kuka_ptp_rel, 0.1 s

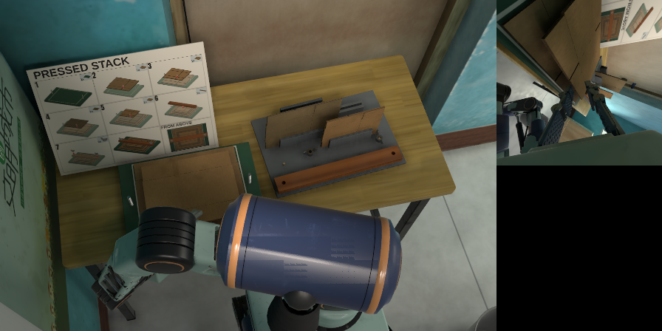R joints -78 51 -2 110 -47 73 44, 293 248 817, 57 -67 -47, 63 0 77, 30. Torso joints 291. Camera -247 237 2163, 44 -10 -89, -21 -98 0

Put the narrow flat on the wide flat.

PTP_REL {A1 2.18, A2 -3.74, A3 1.17, A4 1.03, A5 1.40, A6 0.20, A7 -4.84}
